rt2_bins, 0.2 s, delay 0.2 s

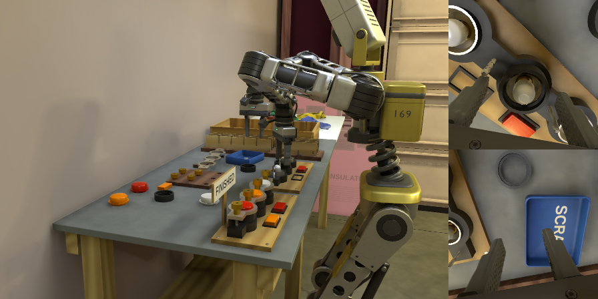R 427 -168 127, 0 1 -100, 100 -2 0, 44. L 296 -60 64, 0 0 -100, 48 -88 0, 78. Base. Camera 65 1339 417, 30 -93 -22, -95 -31 0

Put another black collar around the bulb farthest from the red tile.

0 128 128 128 128 128 128 152 144 148 150 128 128 128 67 128 128 128
